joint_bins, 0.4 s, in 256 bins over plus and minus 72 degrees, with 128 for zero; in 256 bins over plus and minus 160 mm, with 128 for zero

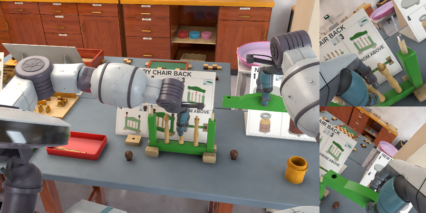R joints 143 67 -83 93 87 -77 18, 795 -447 1105, 0 0 -100, 99 15 0, 18, tips 22 38 153, 33 77 154, 9 77 154. L joints 139 11 -98 95 65 -85 94, 779 -166 922, 0 0 -100, -99 -15 0, 8, tips 21 -45 152, 34 -72 154, 9 -73 154. Torso joints 279. Camera -158 -426 1634, 80 29 -53, 33 -94 -2

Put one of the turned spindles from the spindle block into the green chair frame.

128 128 128 128 128 128 128 8 128 128 128 128 128 128 128 128 128 128 128 128 128 128 128 128 24 127 134 129 129 123 129 128 124 129 128
